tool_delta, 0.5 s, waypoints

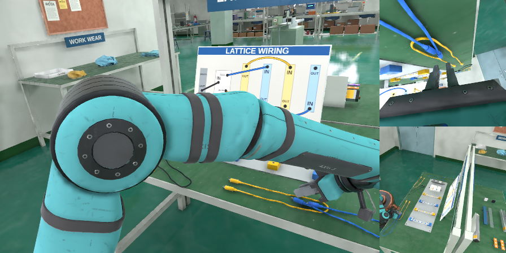R 261 462 602, -51 64 57, -75 0 -66, 17. Camera 503, -3 39 92, 100 9 0

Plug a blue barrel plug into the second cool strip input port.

R521499517500501500500
